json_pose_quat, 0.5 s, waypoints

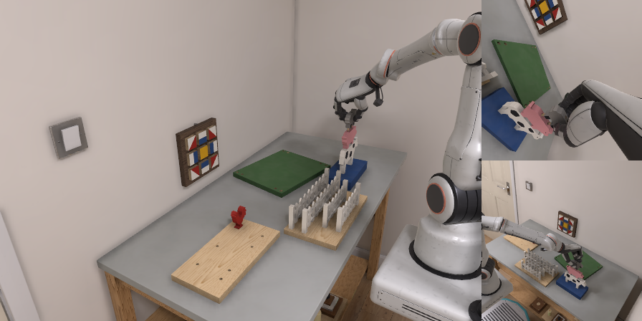R 493 -403 1012, 9 -53 -84, 99 13 2, 11, tips 21 52 175, 33 85 177, 8 84 177, -14 61 80, -31 59 72. Base. Camera -3 897 1453, 57 -71 -41, -79 -61 -4
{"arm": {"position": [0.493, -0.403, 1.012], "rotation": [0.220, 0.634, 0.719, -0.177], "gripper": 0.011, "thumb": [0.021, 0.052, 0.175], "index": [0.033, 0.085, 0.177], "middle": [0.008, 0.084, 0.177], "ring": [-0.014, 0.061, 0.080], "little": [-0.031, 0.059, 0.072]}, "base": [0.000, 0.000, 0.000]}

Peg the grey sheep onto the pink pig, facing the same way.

{"arm": {"position": [0.493, -0.403, 1.000], "rotation": [0.221, 0.634, 0.719, -0.178], "gripper": 0.000, "thumb": [0.024, 0.085, 0.161], "index": [0.030, 0.067, 0.170], "middle": [0.008, 0.067, 0.169], "ring": [-0.014, 0.061, 0.079], "little": [-0.030, 0.059, 0.073]}}
